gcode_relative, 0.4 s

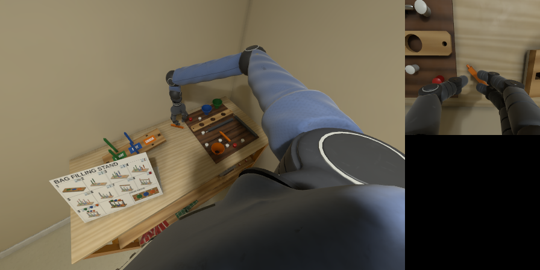R 829 -273 82, 3 0 -100, 4 100 0, 17, tips 0 -21 177, 15 19 179, -15 19 178. Base. Head -31 53. Camera 122 -46 867, 51 -31 -80, -52 -85 0

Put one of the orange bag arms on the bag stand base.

G91 G1 X14.9 Y14.3 Z7.1 A0.2 B-0.9 C33.3 S17.6
